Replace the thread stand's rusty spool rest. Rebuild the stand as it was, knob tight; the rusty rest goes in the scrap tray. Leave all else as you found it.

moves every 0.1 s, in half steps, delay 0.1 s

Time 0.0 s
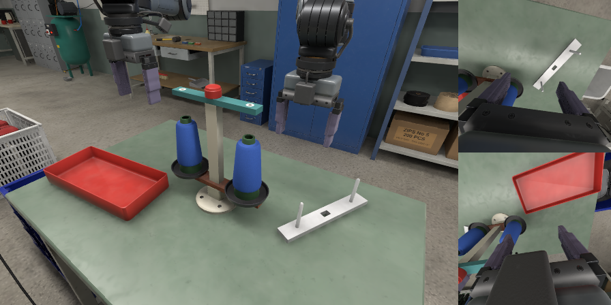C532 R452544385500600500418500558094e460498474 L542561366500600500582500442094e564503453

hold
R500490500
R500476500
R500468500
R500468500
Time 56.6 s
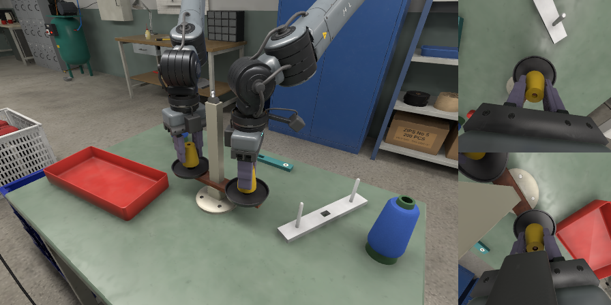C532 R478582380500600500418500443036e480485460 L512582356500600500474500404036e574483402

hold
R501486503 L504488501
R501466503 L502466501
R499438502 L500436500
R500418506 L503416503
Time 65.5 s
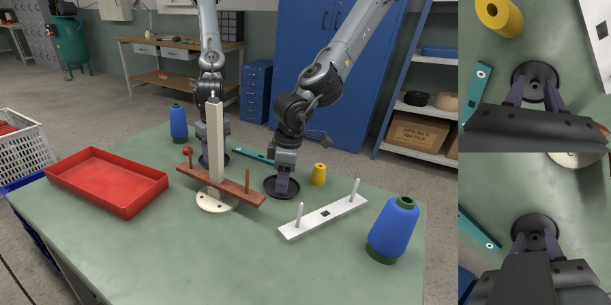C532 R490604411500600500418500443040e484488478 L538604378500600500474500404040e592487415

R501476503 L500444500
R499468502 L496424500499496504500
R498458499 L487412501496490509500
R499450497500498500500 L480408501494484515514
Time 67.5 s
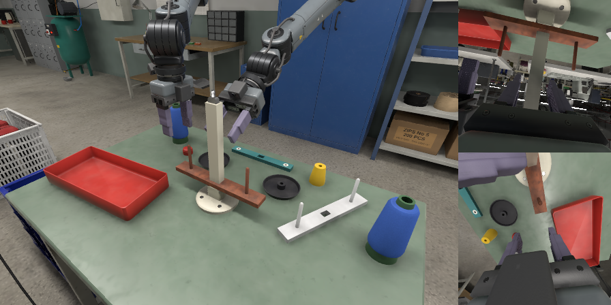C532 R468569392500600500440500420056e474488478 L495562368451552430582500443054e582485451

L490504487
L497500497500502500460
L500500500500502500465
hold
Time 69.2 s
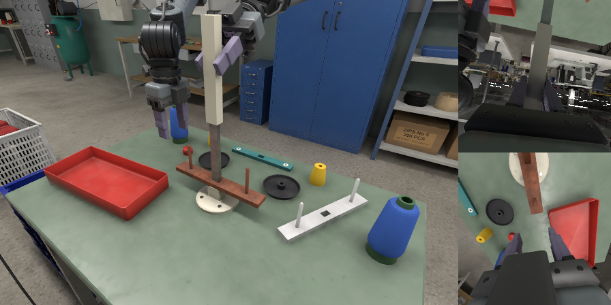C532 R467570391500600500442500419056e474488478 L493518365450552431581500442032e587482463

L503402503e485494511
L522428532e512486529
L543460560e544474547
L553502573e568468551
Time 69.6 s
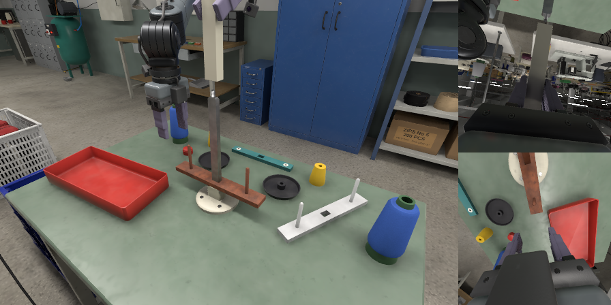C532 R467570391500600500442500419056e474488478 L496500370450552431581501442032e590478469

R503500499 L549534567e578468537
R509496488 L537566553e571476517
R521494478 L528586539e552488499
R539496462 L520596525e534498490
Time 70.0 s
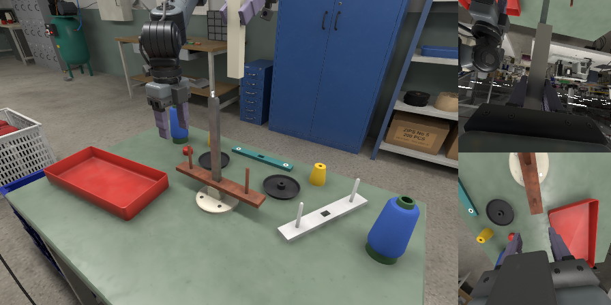C532 R468569390500600500442500419056e474488476 L506510384450552430581500442032e605473474

R554500450 L514600519e519504486
R558514446 L511600515e505508483
R551536453 L508600512e497512480
R530562473 L507602509e487516478
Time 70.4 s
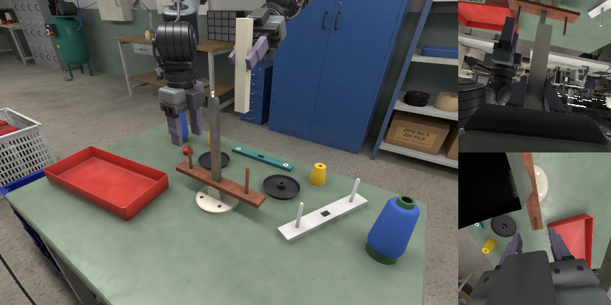C532 R480572379500600500442500419056e477486463 L509532388450551430581500442032e607475470

R507580492 L506602507e479518477
R499574502 L502600507e474520474
R500558500500500500460 L500600504e466522471
R500542500500500500460 L504598501e461522469
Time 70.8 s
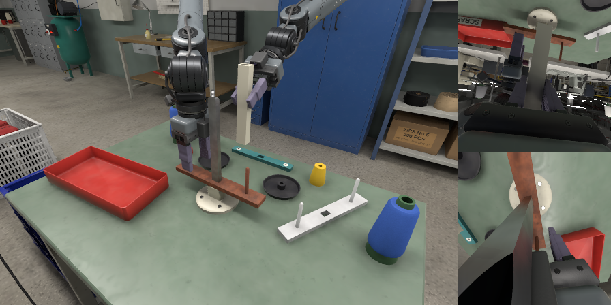C532 R482587377500600500442500419056e478481451 L510555389450551430581500442032e601479465

R500530500500500500460e492484467 L502592501e459520469
R499516502e490490481 L501572503e464516473
L499552502e470512477
R500500500500500500460 L501538503e477508482
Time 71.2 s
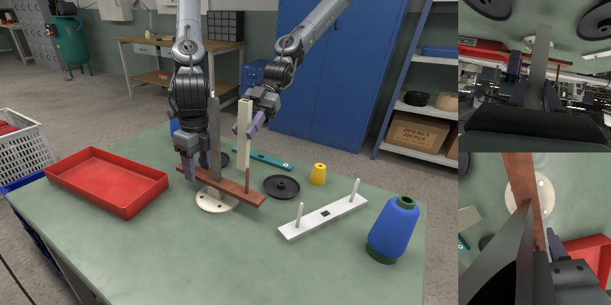C532 R482593377500600500442500419036e477479446 L510573389450551430581500442032e593483459

R502500501500500500490 L500526500
R502500501500500500490 L500512500
R502500501500500500490
hold
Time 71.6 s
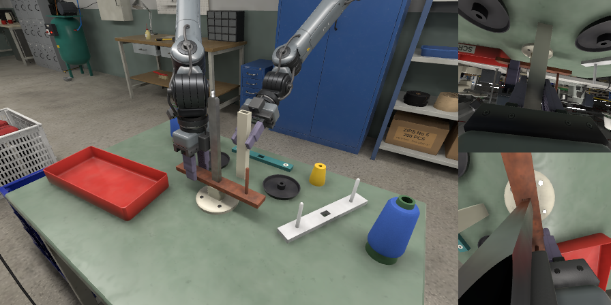C532 R482593377500600500442500419036e477479446 L510578389450551430581500442032e591484457

L502500501
hold
hold
L500500500500500500522
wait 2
L502500501
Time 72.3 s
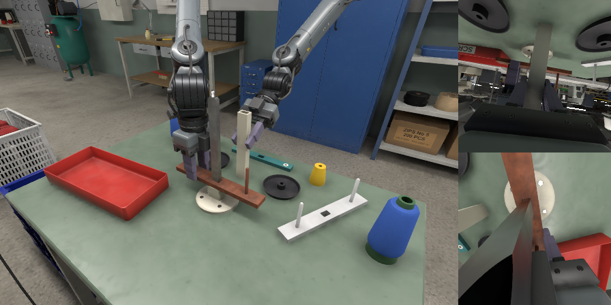C532 R482593377500600500441500419036e477479446 L510578389450552431581500442042e591484457

hold
hold
R500492500 L505500504
R500478500 L508498512
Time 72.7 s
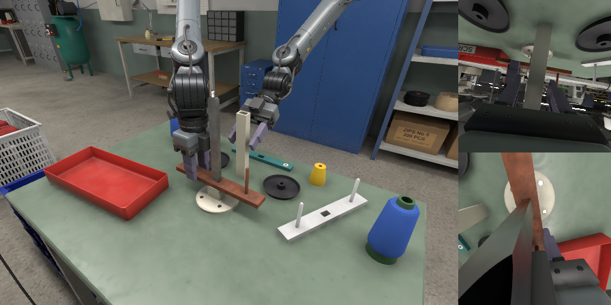C532 R482592377499600500441500419036e477479447 L510578389450551430581500442054e591484457

R501454498 L516496524
R500428500 L525492536
R500410500 L535492537501500496500
R500400500 L539492531508504490500
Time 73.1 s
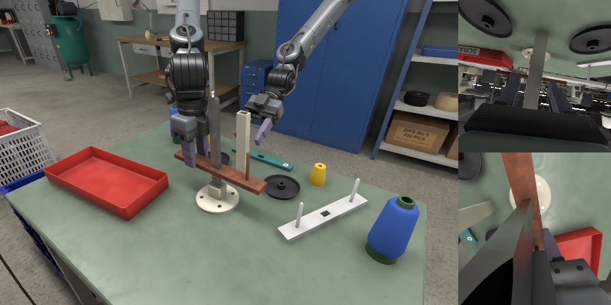C532 R482578377500600500442500419036e475484459 L516576396450553431581500442054e596481462

R503396499 L539494516512508485500
R503398499 L534496501513510484500
R501398498 L527498491516510483500
R501398498 L527500487516510481500
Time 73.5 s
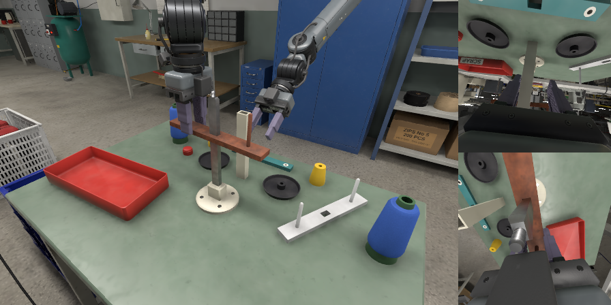C532 R482555377499600500442500419036e476486466 L523575397453565440577497436054e606479463

R501398498 L527500485516510481500
R501398498 L527498485516510483500
R487408501 L527498485516510483500
R461426506499498497500 L527500485516510481500
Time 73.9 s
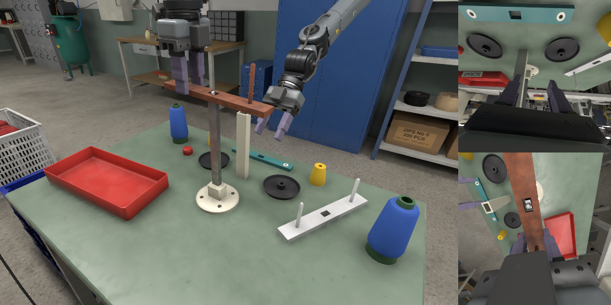C532 R481533378499600500442500419036e477487467 L530575394460578453571494430054e613478459

R434450510498496499500 L524500484516510481500
R413472513500496500500 L524498482516510483500
R403488515500496500500 L530496480516510483500
R402494515498496499500 L532496478516510481500
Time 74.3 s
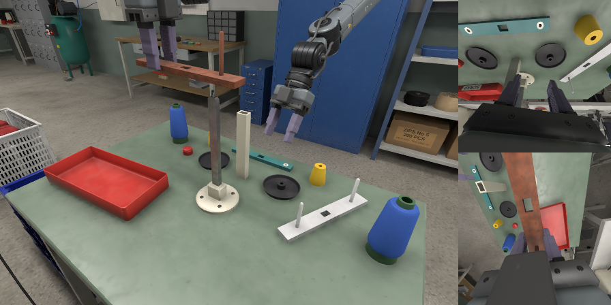C532 R463526381500600500445500417036e477487468 L536575390468589466564494424054e616479454

R401498517500496500500 L532496478518510481500
R398500518500496500500 L534494475518510481500
R399506516 L539490472516510483500
R401512517498496499500 L542488469516510483500
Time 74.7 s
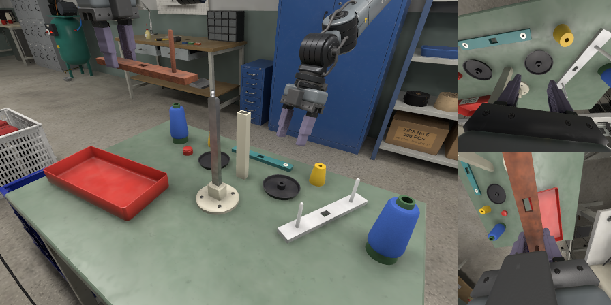C532 R441527385500600500447500415036e473486467 L544573385479596480557495418054e617480448

R405518516 L547488463516510481500
R406526514500496500500 L549486457516510481500
R410538516500496500500 L553482452515510484500
R417548514498496499500 L556480451512508485500
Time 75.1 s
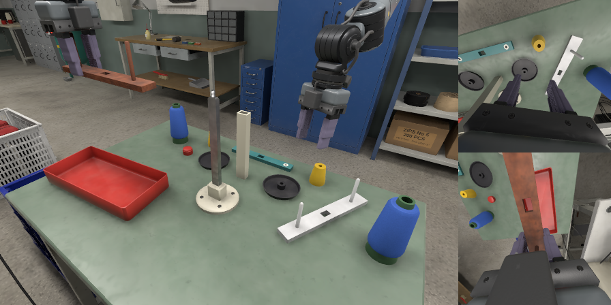C532 R420533388500600501450501413036e466485464 L555570376492599493550498413054e612483444

R428562512 L556480451510506487500
R441576509498498499500 L552478450508504490500
R457584506 L547480452507504494500
R473584504 L540482458
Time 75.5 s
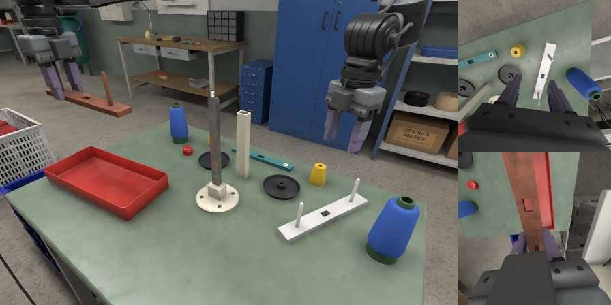C532 R406550391500600500452500412036e457484463 L567565365499600499547500411054e603486441

R486572503 L533484466501500498500
R496552500 L522490477501500498500
R500530500 L511494487
L505498493
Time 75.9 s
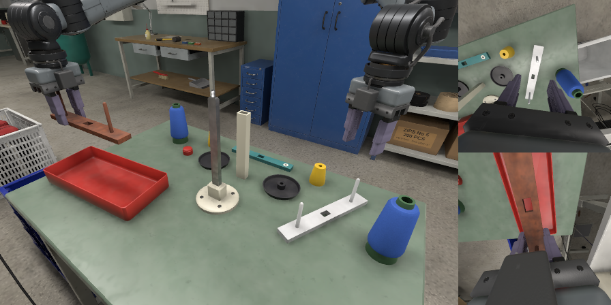C532 R404562391500600500452500412036e453482462 L572562360500600500546500411054e599487438

L501500498
hold
hold
R501504498e508506497 L500504500
R501514498e508518497 L500516500e500516500
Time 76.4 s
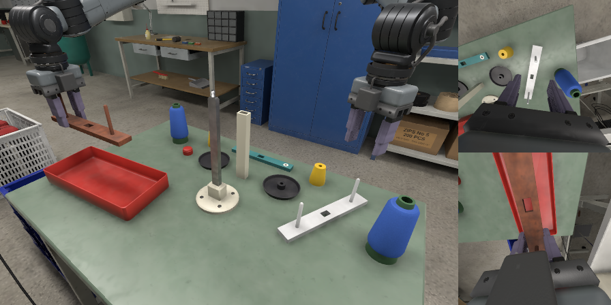C532 R404562391500600500452500412036e453483462 L572563359500600500546500411054e599487438

R502530501e503532499 L500532500e500532500
R500542500e500540500 L499544502e503540497
R500550500e499542497 L499552502e509542495
R499546497e499540497 L501550498e506540496
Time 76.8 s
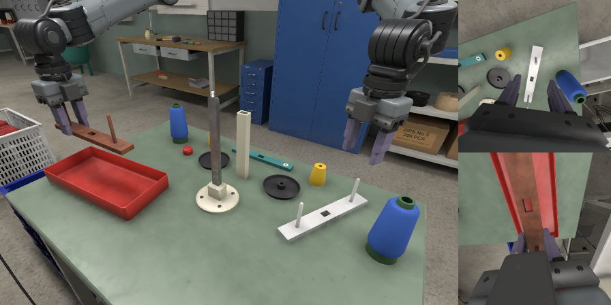C532 R404571391500600500452500413036e453491462 L572571360500600500546500411054e601495437

R499540497e501540498 L499542497e500540500
R498536499e502540501 L496538499e498540499
R500534500e504542501 L497536501e497540501
R500524500e506542502 L500526500e489542506
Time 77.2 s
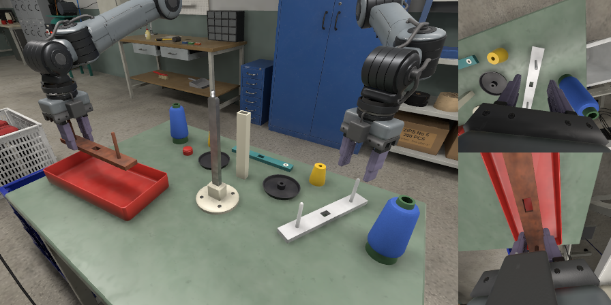C532 R404580391500600500452500412036e453500462 L572581359500600500546500411054e601504437

hold
hold
hold
hold
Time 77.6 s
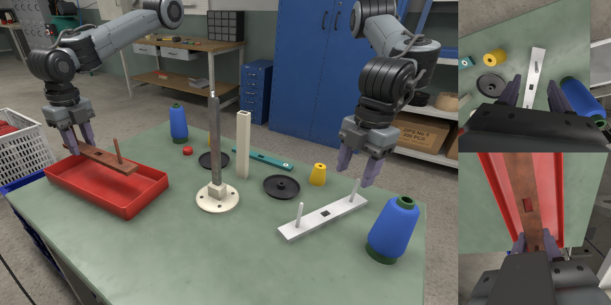C532 R404583391500600500452500412036e454503462 L572583359500600500546500411054e599507438

hold
R500514500499498497500 L500516500
R501532498498498495500 L498536499
R501554498496500494500 L498554499
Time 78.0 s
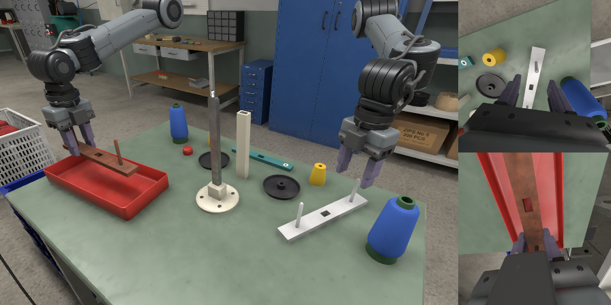C532 R404585391501600500452500412036e452502461 L572585359500600500546500411054e602507436

R498568499 L498566499
R498564499497500497500 L500568500
R501552498 L502562501500500500460
R501538498 L501546498500500500460
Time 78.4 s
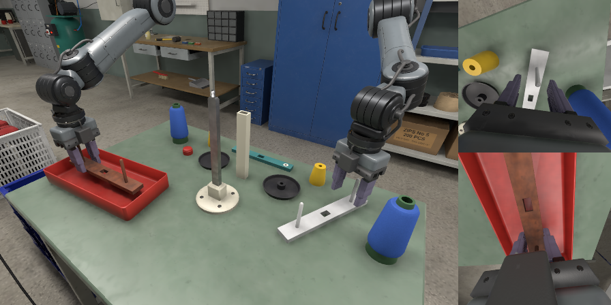C532 R404599391503600498452500412036e447497454 L572600359500600500546500411054e607506429

R500528500500500500521 L500532500500500500460
R500514500 L498516499
R499506502
L502500501500500500460
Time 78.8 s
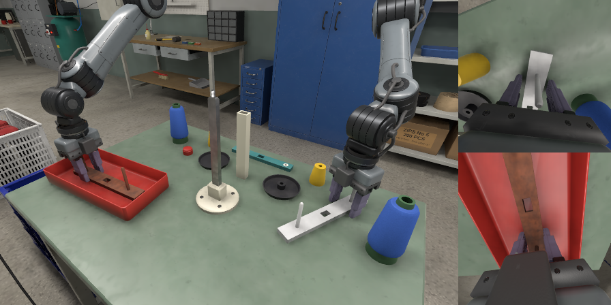C532 R404604391504600498452500412036e444495450 L572606359500600500546500411036e607506427

L502500501500500500490
L502500501500500500490
L502500501500500500490
hold
hold
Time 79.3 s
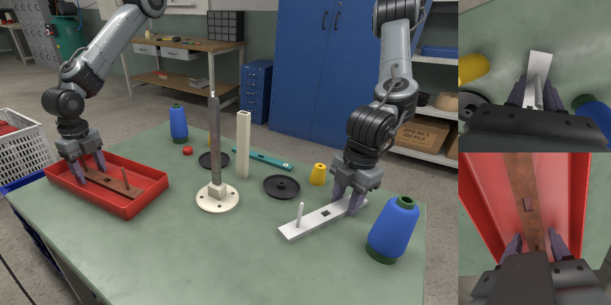C532 R404605391503600498452500412057e444495450 L572606359500600500546500411035e608506427

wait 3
R500496500e503498499 L500494500
R500484500e503486499 L500482500e499484502
R501468498e502470501 L499466497e499468502
R501454498e504464506 L497454497e500460504
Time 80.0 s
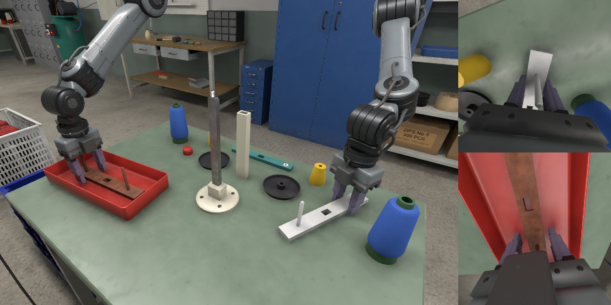C532 R404602391503600498452500412057e445492450 L572603360501600501546500411035e607502427

R501446498e507466514 L498444499e501458509
R502452501e503464508 L500448500499500502500e502458507
R502462501e500458500 L500458500e501460503
R500462500e499458497 L499460497e500460500
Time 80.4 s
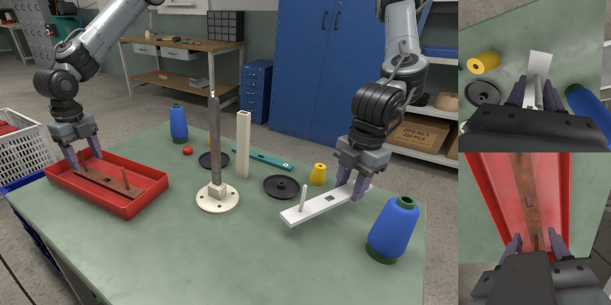C532 R404591391503600498452500412057e446484452 L572592360500600500546500411035e607493428

R498462499e498456495 L499462497e501460498
R500474500e491450486 L501472498e500460496
hold
hold
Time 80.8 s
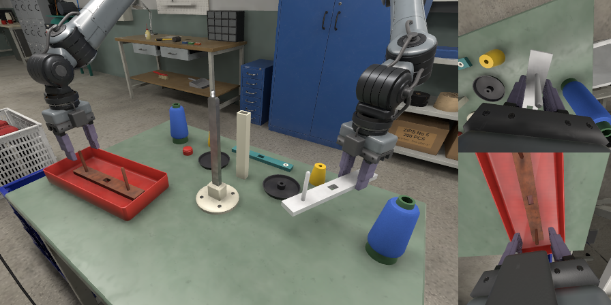C532 R404584391503600498452500412057e445474450 L572585359500600500546500411035e607485427

L499498502499500502500
hold
hold
R501484498 L501488498499506502500
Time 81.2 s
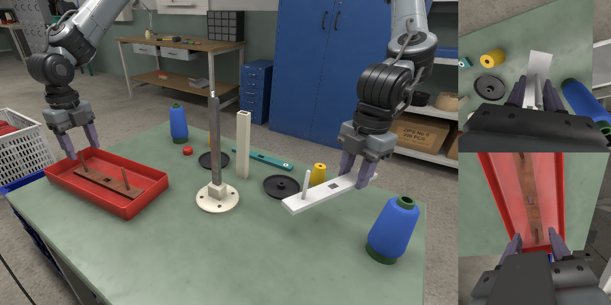C532 R404585391503600498452500412057e445475450 L572585359500600500546500411035e607486427

R503466499501500503500 L501474498499510502500
R510446502502504505500 L500458500498516499500
R523430503502510512500 L496444499499524497500
R537426504500516522500 L498430499498530488500
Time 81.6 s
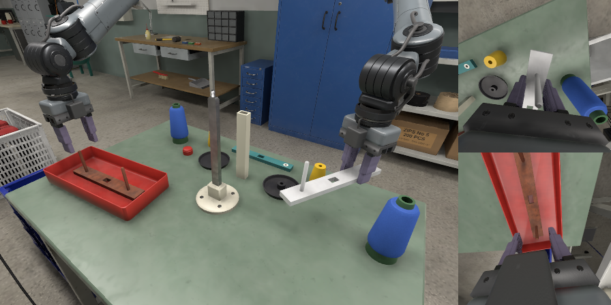C532 R405575391500600499450499413057e453482461 L572579359501600500537499407035e609485429

R552432505500522528500 L499424497495532479500
R542456504501516520500 L498448499496520483500e502500505
R517484500 L497482497498506493500e486504518
L496498499e481504527
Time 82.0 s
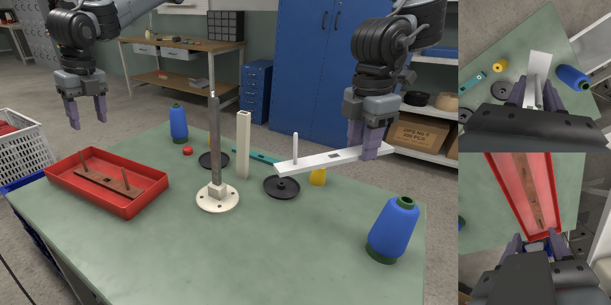C532 R414563392484599500441491420057e457486472 L572566359513599497519494402035e610485431

L497498501499500502500e483502526
Le487502523
Le484502519
Le485502516
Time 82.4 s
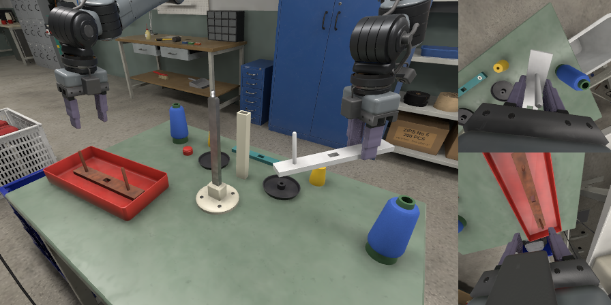C532 R414563392485599500441491420057e457486472 L572566359513599497519494402035e607486435

Re488498504 Le488502515
Re480496507
Re479494505
R507496498497502503497 L501490498499504497500
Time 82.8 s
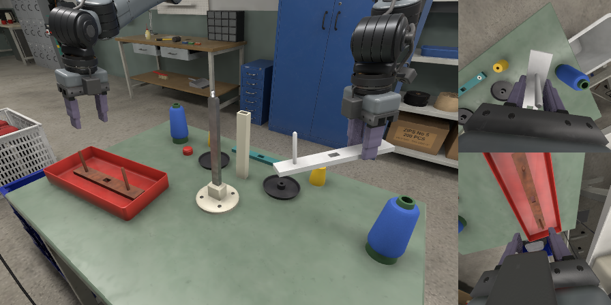C532 R414563392484599500441491420057e454485473 L571566359513599497519494402035e606486437

R539478498489514513500 L498458495498516482500
R573464501479524520500e493504572 L491430496497530469500
R591466499468526520500 L484418496495536468500
R591470499462526515500 L474420496498536473500
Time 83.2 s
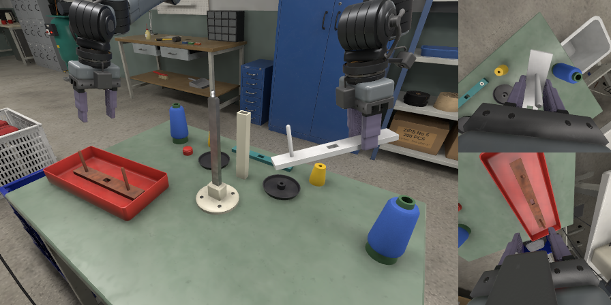C532 R425558392473596491433475430054e451485486 L570556358528596492502491400035e616483426

R593476498458524509500 L465426497500534483500
R594480496455522506500 L457430496501532492500
R597484500451524504500e466486499 L448436496501530496500
R599488501448524501500 L437444496500530500500
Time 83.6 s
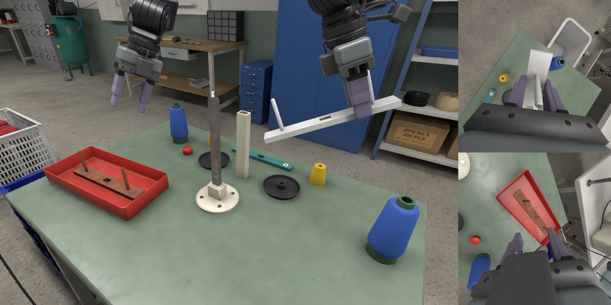C532 R446552392463587466425451456054e442481492 L562540358536592483475492404035e614483420

R599490501448522496500 L431454496501528503500
R599490501447524492500 L423464498502524507500
R598492502447524487500 L418474500503520510500
R601492501448524484500 L416484501504516512500
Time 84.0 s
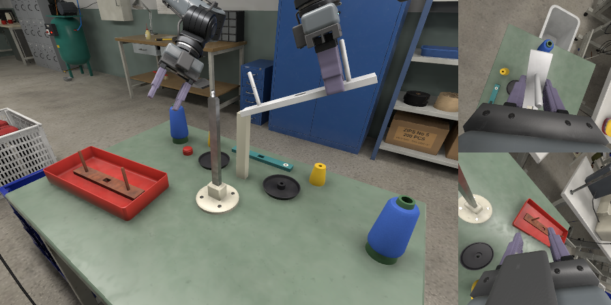C532 R468550392458569442418444493054e454485491 L546531357530593477456492411035e605485416

R600494503452526481500 L414492500507514514500
R600496503454528475500e591512489 L412496499510512517500
R599496505457528472500e592508480 L411500501512510518500
R595496503462530472500e604502483 L412502504515510517500
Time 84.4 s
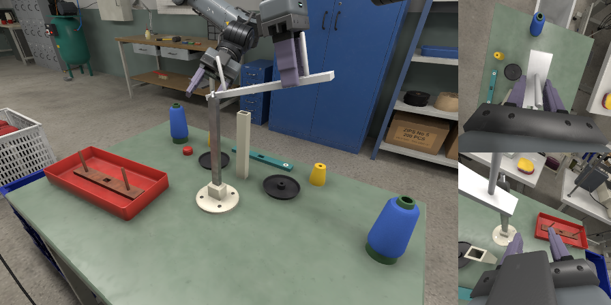C532 R490549393454552428412463529054e475488490 L527529358518596480448492415035e590487416

R594502507469532468500e609494485 L421504505520510521500
R586504506477530465500e600486488 L431504505525508525500
R561506505486522471500e570486491 L442504500519500523500
R534506501496516479500 L455504493511494515500
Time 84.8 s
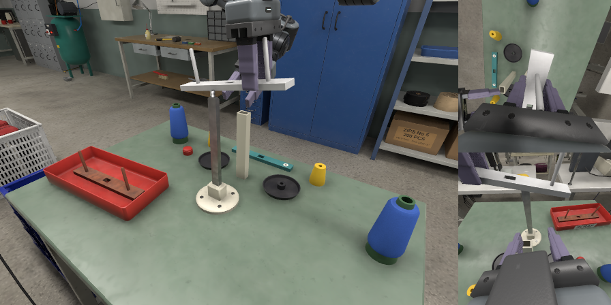C532 R511549395450549428416493554054e496486487 L512531360504600496440499420036e573487422

R517504500501508487500 L486506499
R510502502
L499498502501500503500
hold
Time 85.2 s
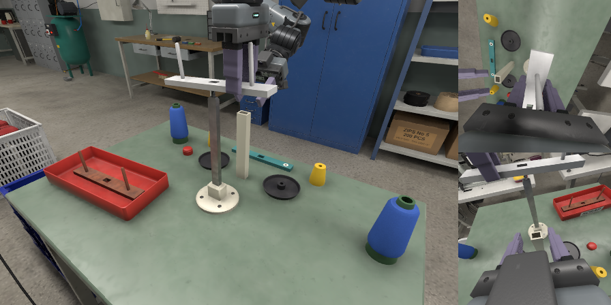C532 R514550395450552431419500558054e498485487 L508532359500600499442500418035e571487422

hold
L502510501
L502522501
L500528500
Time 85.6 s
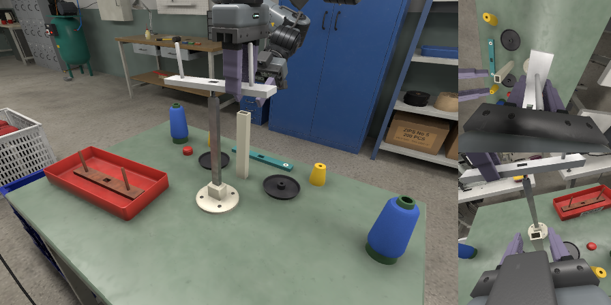C532 R513550395450552431419500558054e498486487 L508534359500600500442500418035e571487422

L500532500
L500536500
L501546503
L504562501501502498500
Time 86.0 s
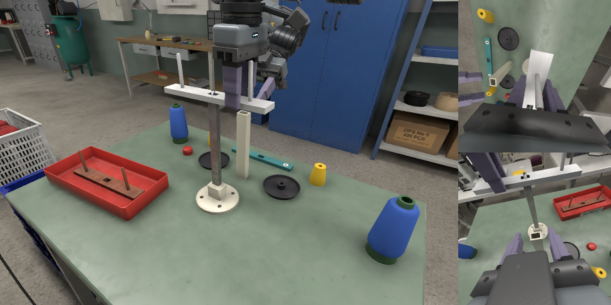C532 R513550395450552431419500558054e498486487 L507542359499600500443499418035e574487420

L504580501
L504590501
L504592501
L504594501e493494476
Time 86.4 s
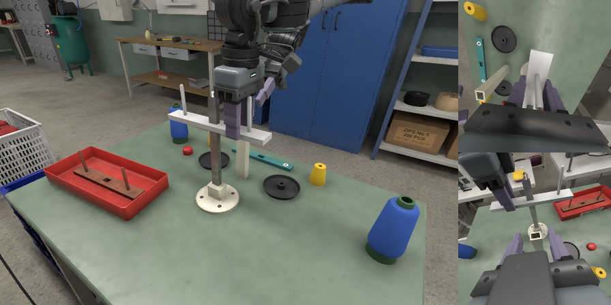C532 R513550395450552431419500558054e498486487 L507560359499600500443499418035e576487414

L504594501e482492474
L504594501e475490471
L504588501e467488470
L504574501
